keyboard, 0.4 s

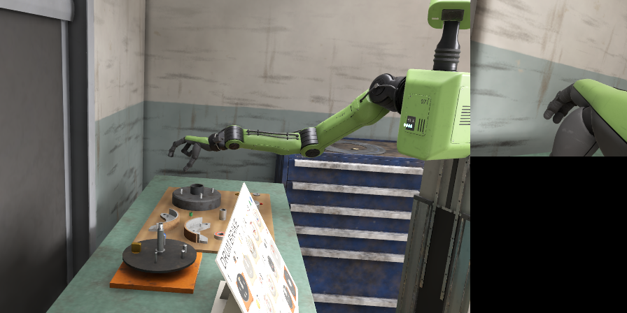R -182 387 1572, -59 80 -8, -71 -47 53, 68, tips 15 3 125, 24 84 125, 7 87 125, -10 40 66. Base. Camera 1380, 1 22 97, 100 -6 0

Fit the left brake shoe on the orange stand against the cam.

> a1 f7 s102 i6 q5 l19 x33 thumb 0 17 0 index 0 -14 0 middle 0 -15 0
